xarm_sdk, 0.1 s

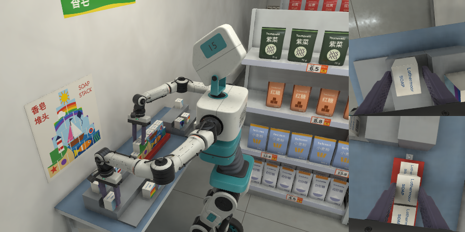R 505 106 146, 0 18 -98, 100 -2 0, 46. L 421 515 89, 0 0 -100, 100 -2 0, 66. Base. Camera -263 1269 1059, 37 -80 -48, -91 -41 -2
right.set_servo_cartesian([504.8, 106.4, 146.4, 180.0, -10.1, 88.7])
right.set_gripper_position(302)
left.set_servo_cartesian([420.9, 515.1, 88.6, 180.0, 0.2, 88.8])
left.set_gripper_position(435)
base.move(0.0, 0.0, 0.0)

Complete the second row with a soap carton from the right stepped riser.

right.set_servo_cartesian([504.9, 106.6, 146.4, 179.9, -10.1, 88.7])
right.set_gripper_position(435)
left.set_servo_cartesian([420.9, 515.3, 88.3, 180.0, 0.3, 88.8])
left.set_gripper_position(263)
